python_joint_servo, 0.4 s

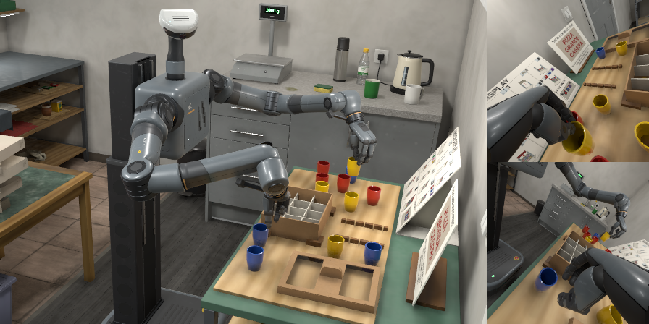R joints 22 70 -10 105 112 -88 -60, 489 -303 115, -5 5 -100, 1 100 5, 24, tips 16 27 123, 25 67 125, 6 67 124, -13 40 67. L joints 50 51 -34 93 71 -67 4, 679 177 156, 0 -7 -100, -81 59 -4, 0, tips 17 -40 123, 24 -52 124, 6 -50 124, -13 -41 57. Torso joints 635. Base. Camera 824 -1721 878, -27 89 -37, 95 31 5
right.servo_j([0.376, 1.225, -0.180, 1.824, 1.960, -1.537, -1.045])
right.gripper.move(0.024)
right.move_thumb(0.016, 0.027, 0.123)
right.move_index(0.025, 0.067, 0.125)
right.move_middle(0.006, 0.067, 0.124)
right.move_ring(-0.013, 0.040, 0.067)
left.servo_j([0.878, 0.897, -0.599, 1.616, 1.236, -1.177, 0.072])
left.gripper.move(0.000)
left.move_thumb(0.017, -0.040, 0.123)
left.move_index(0.024, -0.052, 0.124)
left.move_middle(0.006, -0.050, 0.124)
left.move_ring(-0.013, -0.041, 0.057)
torso.move(0.635)
base.move(0.000, 0.000, 0.000)

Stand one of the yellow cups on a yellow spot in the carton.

right.servo_j([0.298, 1.283, -0.098, 1.690, 2.001, -1.630, -1.208])
right.move_thumb(0.017, 0.026, 0.123)
right.move_index(0.026, 0.067, 0.124)
right.move_middle(0.006, 0.066, 0.124)
right.move_ring(-0.013, 0.040, 0.066)
left.servo_j([0.792, 0.911, -0.615, 1.917, 1.146, -1.203, 0.270])
left.move_thumb(0.020, -0.065, 0.111)
left.move_index(0.023, -0.039, 0.118)
left.move_middle(0.006, -0.038, 0.118)
left.move_ring(-0.013, -0.042, 0.056)
